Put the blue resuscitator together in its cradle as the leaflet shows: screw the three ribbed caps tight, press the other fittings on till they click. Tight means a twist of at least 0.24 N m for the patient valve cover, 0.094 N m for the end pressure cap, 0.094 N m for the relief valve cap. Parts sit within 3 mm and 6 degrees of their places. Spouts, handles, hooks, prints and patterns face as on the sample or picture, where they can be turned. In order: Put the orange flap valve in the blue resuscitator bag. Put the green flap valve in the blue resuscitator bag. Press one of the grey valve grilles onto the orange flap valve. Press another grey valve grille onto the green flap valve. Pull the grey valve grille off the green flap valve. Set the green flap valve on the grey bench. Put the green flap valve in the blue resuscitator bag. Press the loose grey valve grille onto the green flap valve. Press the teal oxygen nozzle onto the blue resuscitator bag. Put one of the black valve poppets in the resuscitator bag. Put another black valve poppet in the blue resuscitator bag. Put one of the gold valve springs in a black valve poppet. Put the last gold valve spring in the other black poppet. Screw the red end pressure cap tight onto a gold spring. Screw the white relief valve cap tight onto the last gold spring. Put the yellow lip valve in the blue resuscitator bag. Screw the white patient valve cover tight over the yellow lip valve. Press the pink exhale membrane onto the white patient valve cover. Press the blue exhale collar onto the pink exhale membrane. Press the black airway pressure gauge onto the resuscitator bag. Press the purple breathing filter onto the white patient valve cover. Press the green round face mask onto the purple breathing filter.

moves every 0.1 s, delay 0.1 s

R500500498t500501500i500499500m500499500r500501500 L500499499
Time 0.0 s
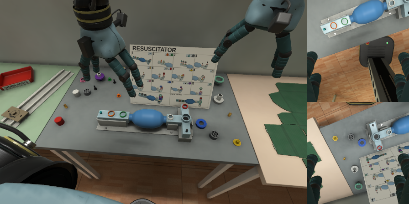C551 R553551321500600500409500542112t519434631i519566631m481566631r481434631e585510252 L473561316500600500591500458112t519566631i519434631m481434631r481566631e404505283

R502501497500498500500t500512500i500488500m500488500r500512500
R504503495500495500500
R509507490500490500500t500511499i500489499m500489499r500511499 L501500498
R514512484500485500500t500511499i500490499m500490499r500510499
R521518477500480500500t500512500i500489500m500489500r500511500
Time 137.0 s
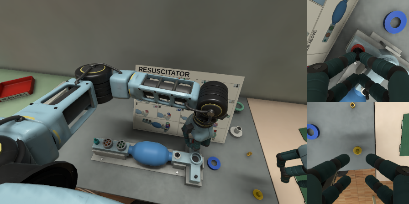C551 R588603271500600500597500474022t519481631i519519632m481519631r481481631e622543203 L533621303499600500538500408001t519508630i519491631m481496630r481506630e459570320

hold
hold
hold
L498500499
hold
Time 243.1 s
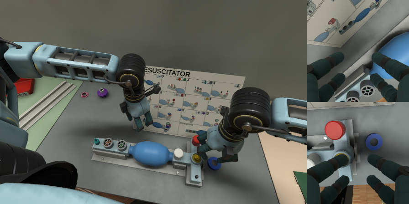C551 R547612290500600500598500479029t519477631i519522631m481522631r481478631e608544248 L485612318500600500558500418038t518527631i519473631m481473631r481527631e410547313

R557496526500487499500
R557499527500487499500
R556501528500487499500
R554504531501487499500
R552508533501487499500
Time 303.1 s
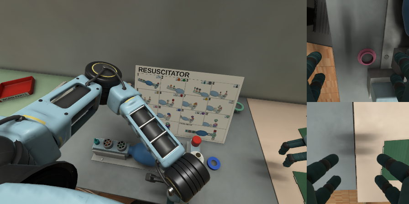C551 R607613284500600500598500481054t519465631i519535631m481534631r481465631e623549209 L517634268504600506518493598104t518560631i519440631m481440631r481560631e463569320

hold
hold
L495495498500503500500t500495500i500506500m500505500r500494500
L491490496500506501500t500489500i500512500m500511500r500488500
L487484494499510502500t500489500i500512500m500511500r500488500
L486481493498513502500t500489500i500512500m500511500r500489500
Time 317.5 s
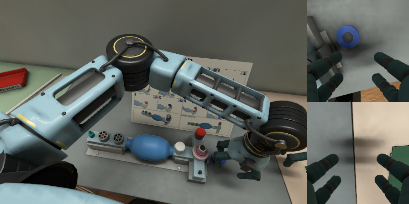C551 R607612283500600500598500481054t519465631i519535631m481534631r481465631e622549209 L555611280500600500587500451045t518531631i519470631m481469631r481530631e486547311

hold
R499500500 L503502502500508500500
L507503506500517500500
L511507513500532500500
L510510519499543500500
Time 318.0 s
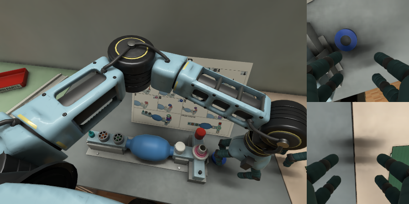C551 R607613284500600500598500481054t519465631i519535631m481534631r481465631e622549209 L557612281500600500581501441045t518531631i519470631m481469631r481530631e487547311

L501513522499551499500
L491514522499552499500
L486513516500544499500
L487511510500532499500
L492507504500518500500
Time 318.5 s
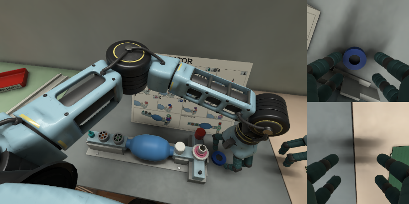C551 R607613284500600500598500481054t519465631i519535631m481534631r481465631e623549209 L556618290500600499526499403045t518531631i519470631m481469631r481530631e484551313

hold
hold
hold
hold
L498503499
L498508499
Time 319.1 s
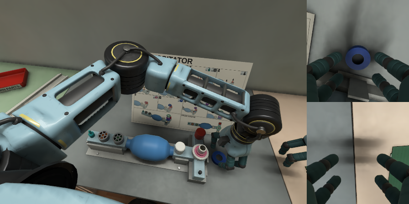C551 R607613284500600500598500481054t519465631i519535631m481534631r481465631e622549209 L555619290500600499515499401045t518531631i519470631m481469631r481530631e483552314

L499515499
L499519500
L499517500
L498513500t500495500i500505500m500505500r500495500
L499507499
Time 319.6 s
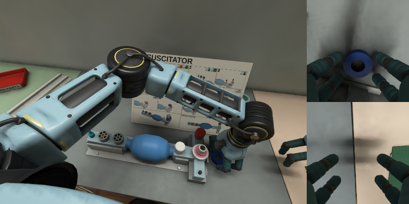C551 R607613284500600500598500481054t519465631i519535631m481534631r481465631e622549209 L555626290499600499515499401045t518531631i519470631m481469631r481530631e483554313

Lt500495500i500505500m500505500r500495500
Lt500495500i500506500m500505500r500495500
L499500500t500495500i500506500m500505500r500495500
Lt500495500i500506500m500505500r500495500
Lt500500499i500501500m500500501r500495500
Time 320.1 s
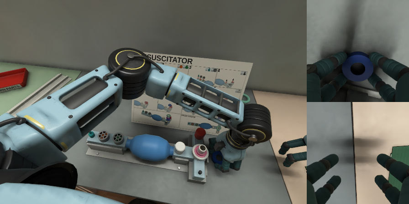C551 R607613284500600500598500481054t519465631i519535631m481534631r481465631e622549209 L555627290500600499515499401030t518523631i519477632m481476631r481523631e484555313

Lt500493498i500512496m500510497r500489497
Lt500480492i500531486m500530487r500471487
Lt500470485i500543473m500543474r500459474
L499498499t500476490i500536481m500535482r500466482
L499493499t499478491
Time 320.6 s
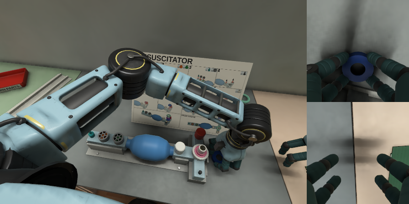C551 R607613284500600500598500481054t519465631i519535631m481534631r481465631e622549209 L555627290500600499515499401023t520519629i519480631m481480630r481520630e484555313

L498486500t499479491i500535481r500467482
L498473502500502500500
L497461504500504500500
L494451506500506500500
L490445508500509500500t498476490i500539477m500537479r500463478
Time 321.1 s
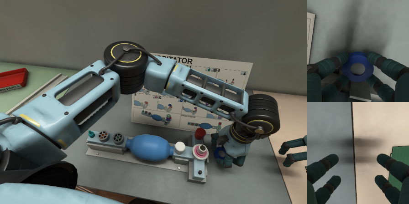C551 R607613284500600500598500481054t519465631i519535631m481534631r481465631e622549209 L555618291500600499513499401023t520519629i519480631m481480630r481520630e483552314

L484444509500510500500t498474487i500542472m500541474r500459473
L478446508500511500500t498471485i500545468m500544470r500456469
L470455502500512500500
L464467496500512500500
L462483489500512501500
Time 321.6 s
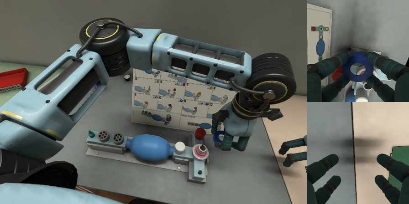C551 R607613284500600500598500481054t519465631i519535631m481534631r481465631e622549209 L546596294501600500497500400022t520519629i519480631m481481630r481519630e474541317

L464497485500511501500
L472506486500508501500
L482510490500506501500
L490508495
Lt498476489i501540476m501538477r501462476
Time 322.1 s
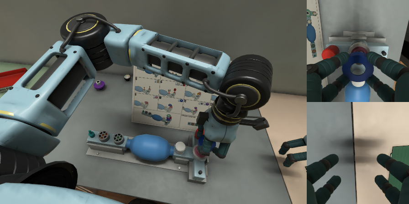C551 R607613284500600500598500481054t519465631i519535631m481534631r481465631e623549209 L535595289500600500484500401022t520519629i519480631m481481630r481519630e465540321

Lt498480492i501534481m501532482r501467482
L499500499i501534481m501532482r501467482
Li501535481m501533482r501467482
L499501499
L499506499i501535481m501533482r501466482
L499511499i501535481m501533482r501466482
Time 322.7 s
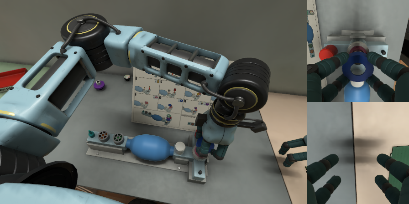C551 R607613284500600500598500481054t519465631i519535631m481534631r481465631e623549209 L534596289500600500484500401023t520519630i519480631m481480630r481520630e465541321

L499515499i501535481m501533482r501466482
L499515499i501535481m501533482r501466482
L499514499i501535481m501533482r501466482
L499514500i501535481m501533482r501466482
L499514500i502535481m502533482r502466482
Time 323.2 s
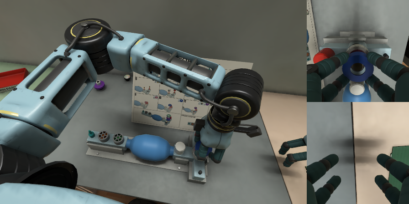C551 R607613284500600500598500481054t519465631i519535631m481534631r481465631e623549209 L535602289500600500484500401023t520519630i519480631m481480630r481520630e465543321

L499514500i502535481m502533482r502466482
L499514499i502535481m502533482r502466482
L498513499i502535481m502533482r502466482
L499513499i502535481m502533482r502466482
L499514499t498477490i502539477m502537478r502463478
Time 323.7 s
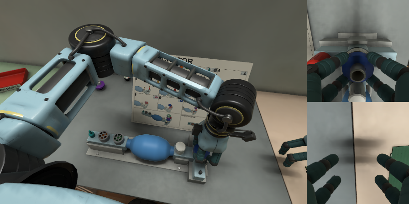C551 R607613284500600500598500481054t519465631i519535631m481534631r481465631e623549209 L535607289500600500484500401023t520519630i519480631m481480630r481520630e466546321

L499514499t499473486i500542473m500540474r500459474
Lt499470483i500545468m500543470r500456469
Lt499471484r500457470
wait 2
L499509500
L499506500t499478490i500537479m500535481r500465480
L499504500t499492497i500514495m500513495r500487495
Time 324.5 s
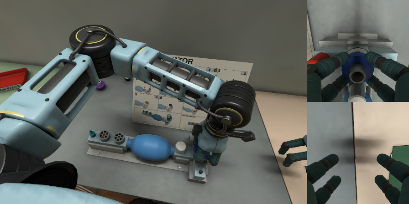C551 R608613284500600500598500481054t519465631i519535631m481534631r481465631e623549210 L535608290500600501484501401022t520518629i519480630m481481630r481519630e467546322

L499503499499499500500t500501500i500499500m500499500r500501500
L499501499t500503500i500497500m500497500r500503500
L499500499499500500500t500504500i500495500m500496500r500504500
Lt499507501i500492500m500493500r500508500
Lt499509502i500491501m500492501r500509501
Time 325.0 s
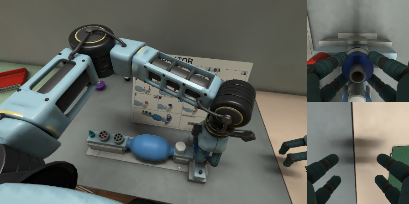C551 R607612284500600500598500481054t519465631i519535631m481534631r481465631e623549209 L535607289500600500484500401029t520522629i519477630m481477630r481522630e466546321

Lt498506502m500492502r500506501
Lt499502501i500498500m500497501r500502501
Li500501500
L498498500m500501500
L499492500
L499485500
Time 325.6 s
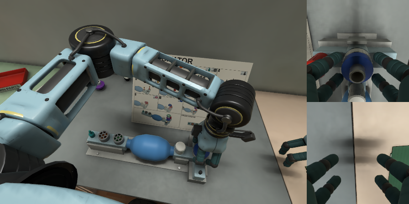C551 R607612284500600500598500481054t519465631i519535631m481534631r481465631e623549209 L535607289500600499484499401043t519529631i519470631m481470631r481529631e466546321

L498475500
L494469501500497500500
L483473504500488500500e484485502
L470483508500477500500e470488505
L456493513500464500500e456492506
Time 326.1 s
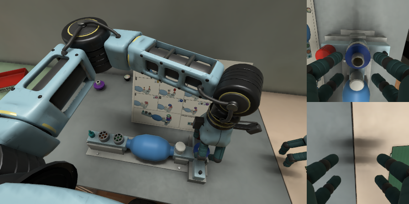C551 R607613284500600500598500481054t519465631i519535631m481534631r481465631e622549209 L533598289500600499488499401043t519529631i519471631m481470631r481529631e463542322

L448498517500455500500
L443501519500449501500
L442502521500446501500
L443504522500446501500
L444505524500446501500
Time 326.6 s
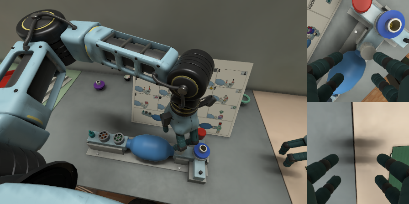C551 R607612284500600500598500481054t519465631i519535631m481534631r481465631e623549209 L513596296501600500549499413043t519529631i519471631m481470631r481529631e441540323

L445506525500446501500
L445506527500445501500e438508477
L446506528500445501500e441507472
L447507530500445501500
L449507532500446501500
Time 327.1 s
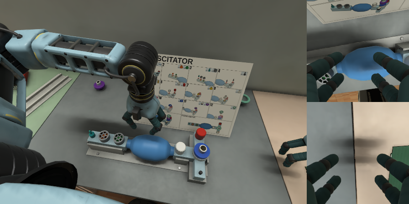C551 R607613284500600500598500481054t519465631i519535631m481534631r481465631e623549209 L490599307501600500596499474043t519529631i519471631m481470631r481529631e413543315

L450507534500446501500
L452508537500446501500
L454509539500446501500
L457509542500446501500
L459510544500445501500
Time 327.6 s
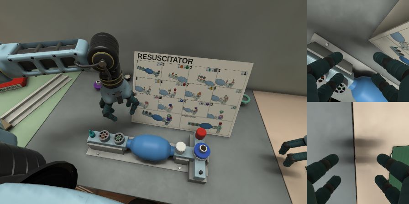C551 R607612284500600500598500481054t519465631i519535631m481534631r481465631e623549209 L470601322501600500586499550043t519529631i519471631m481470631r481529631e396548301

L463510547500445501500
L467510550501445501500
L474510553501446501500
Re499500501 L480511555501446501500e513497516
L487511557501446501500e520495522
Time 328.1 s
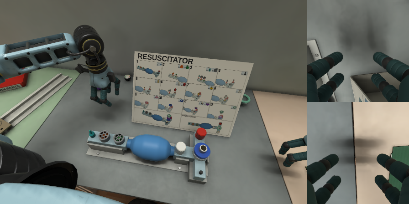C551 R607612284500600500598500481054t519465631i519535631m481534631r481465631e623549209 L455605342501600500524500597043t519529631i519471631m481470631r481529631e393550297

L494511558501445501500
L502511558501445501500
L509511558501446501500
L517511556501446501500
L522511553501446501500
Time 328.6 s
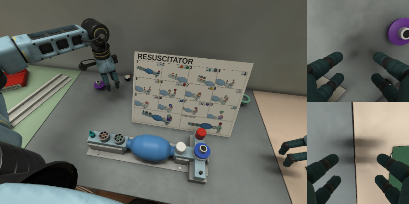C551 R607613284500600500598500481054t519465631i519535631m481534631r481465631e623549209 L453610367500600499447501585043t519529631i519471631m481470631r481529631e404549309

L526512546502446501500
L526512538502449501500
L521512526502459501500
L514510516502471500500
L507507507501484500500
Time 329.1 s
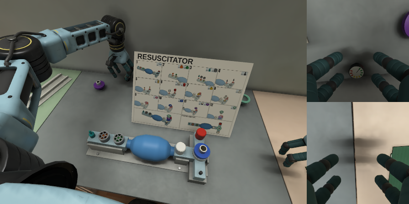C551 R607613283500600500598500481054t519465631i519535631m481534631r481465631e623549208 L462615386500600499404500526043t519529631i519471631m481470631r481529631e424551320

hold
hold
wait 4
L500500499
hold
hold
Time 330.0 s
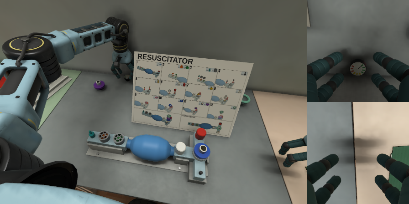C551 R607613283500600500598500481054t519465631i519535631m481534631r481465631e623549208 L464617388500600500401500513043t519529631i519471631m481470631r481529631e427552321

L501503499500495500500
L501507498500491500500
L502514498501489500500
L501519499501490500500
L501519499500493500500
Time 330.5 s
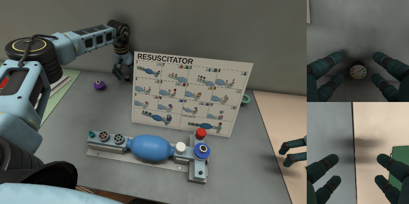C551 R607613283500600500598500481054t519465631i519535631m481534631r481465631e623549208 L465621388500600500400500503043t519529631i519471631m481470631r481529631e428553321

L500515499t500495500i500505500m500505500r500495500
L500508499
Lt500495500i500505500m500505500r500495500
Lt500495500i500505500m500505500r500495500
Lt500495500i500505500m500505500r500495500
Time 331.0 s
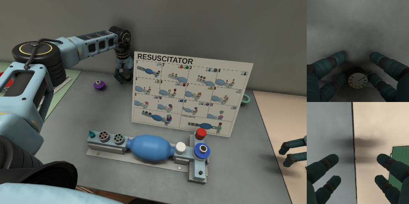C551 R607613283500600500598500481054t519465631i519535631m481534631r481465631e623549208 L465626388500600500400500499032t519524631i519476631m481475631r481524631e429555322

Lt500495500i500505500m500502500r500498500
Lt500495500i500505500m500500499r500501500
Lt500495500i500505500
Lt500495500i500505500
Lt500495500i500505500r500499500
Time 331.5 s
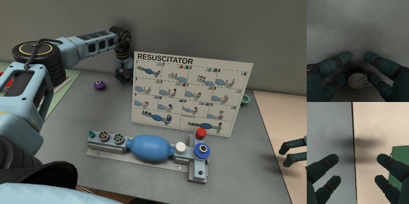C551 R607613283500600500598500481054t519465631i519535631m481534631r481465631e623549208 L465626388500600500400500499017t519516631i519483631m481476631r481524631e429555322

Lt500495500i500505500m500499500
Lt500495500i500505500
Lt500495500i500505500
Lt500495500i500505500
Lt500495500i500505500
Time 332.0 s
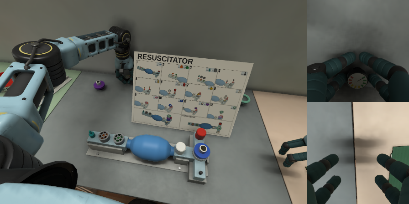C551 R607613283500600500598500481054t519465631i519535631m481534631r481465631e623549208 L465626388500600500400500499002t519508631i519490631m481475631r481524631e429555322

Li500505500
Lt500497498i500505498m500505499r500493498
Lt500494497i500509495m500510498r500488497
Lt500498498i500504497m500504499r500494498
Li500503498r500496499
L499500498501499500500
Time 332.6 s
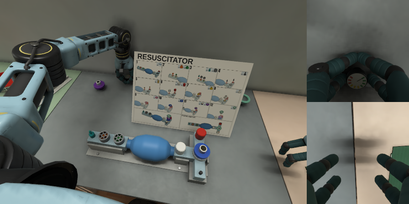C551 R607613283500600500598500481054t519465631i519535631m481534631r481465631e623549208 L465626388500600500400500499000t519506631i519493630m481476631r481521631e429555322

hold
hold
L500499499500500500500
hold
hold
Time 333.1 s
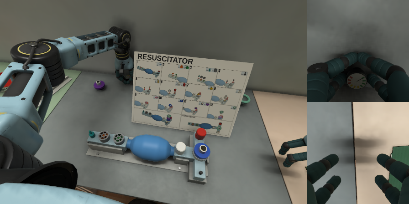C551 R607613283500600500598500481054t519465631i519535631m481534631r481465631e623549208 L465626388499600500400499498000t519506630i519493630m481475631r481521631e429555321

hold
hold
Li500503499
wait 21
L499492499
L499484498500502500500e498491499
L496474496500511500500e493486499
L493467491500522500500
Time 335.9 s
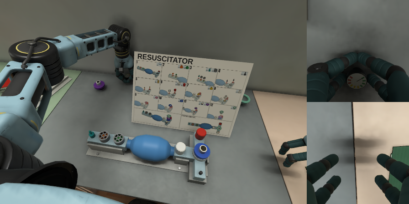C551 R607613283500600500598500481054t519465631i519535631m481534631r481465631e623550208 L465623387499600500400499500000t519506630i519493631m481475631r481521631e428554321

L489463484500536500500
L486462477500546500500
L485465470499552500500
L486468464499555500500
L489472460499555500500
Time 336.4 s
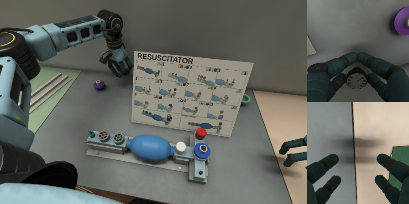C551 R607612283500600500598500481054t519465631i519535631m481534631r481465631e623549208 L460608379500600501416499554000t519506630i519493631m481475631r481521631e418547317

L492474458499555500500
L496476456499555500500
L500477455499556501500
L505479455499556501500
L509480455499556500500e487495488
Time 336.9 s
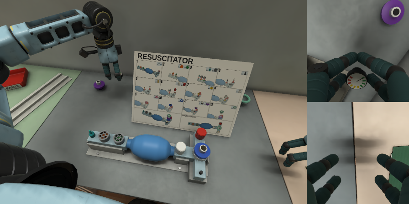C551 R607612284500600500598500481054t519465631i519535631m481534631r481465631e623549209 L458597362500600501482499598000t519506630i519493631m481475631r481521631e404546309

L513481455499555500500
L516483455499555500500
L519484456499555500500
L521485457499556500500
L524486458499556500500
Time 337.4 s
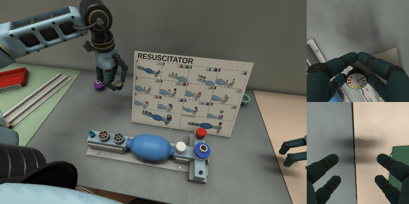C551 R607612284500600500598500481054t519465631i519535631m481534631r481465631e623549209 L464590344500600501558499581000t519506630i519493631m481475631r481521631e399544304

L526487459499556500500
L528488460499555500500
L529489461499555500500e516490512
L531490462499556500500e519488514
L532491463499556500500
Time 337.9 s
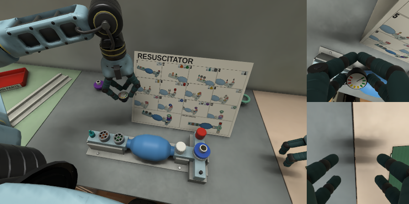C551 R607612284500600500598500481054t519465631i519535631m481534631r481465631e623550209 L476585327500600501599500513000t519506630i519493631m481475631r481521631e402543307

L534492464499556500500
L535493464499555500500
L536494465499555499500
L537496466499555499500e538489517
L538497467499556499500
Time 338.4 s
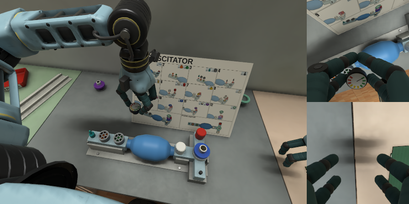C551 R607613284500600500598500481054t519465631i519535631m481534631r481465631e623550209 L490582312500600500578501437000t519506630i519493631m481475631r481521631e413538314

L539498467499556500500
L539499468499556499500
L540501469499555499500
L540503470499555499500
L540506471499555499500e552502507
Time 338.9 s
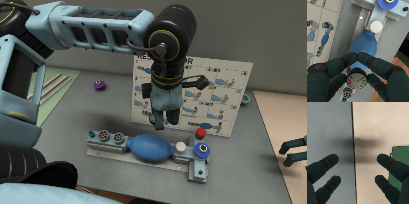C551 R607612284500600500598500481054t519465631i519535631m481534631r481465631e623549209 L506581299499600500507500400000t519506630i519493631m481475631r481521631e432535321

L540509472499556499500e551504504
L540512473499556499500
L539516474500555499500
L537521476500555499500
L533527479500555499500
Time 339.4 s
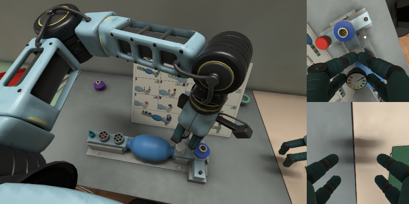C551 R607613284500600500598500481054t519465631i519535631m481534631r481465631e623549209 L523586288499600500433499426000t519506630i519493631m481475631r481521631e454537322

L528532483499555499500
L519533488499555499500
L512531492499552499500
L506524495500541499500
L502516497500529499500
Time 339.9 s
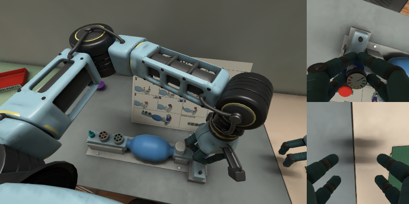C551 R607613284500600500598500481054t519465631i519535631m481534631r481465631e623550209 L533599283499600500400499496000t519506630i519493631m481476630r481522631e467545321

Lm500503500
L500504499500507500500
Li500504498
Lt500498501i500503501m500502501r500498501
Lm500503501r500497501
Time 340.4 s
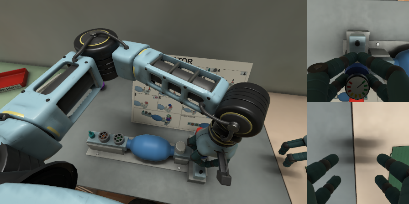C551 R607613284500600500598500481054t519465631i519535631m481534631r481465631e623550209 L534602282499600500401499515000t519506630i519493630m481479630r481518630e468548321

Lm500503501
Lm500504500r500496500
Lm500505500r500495500
L498500501m500505500
Lm500502500r500501500
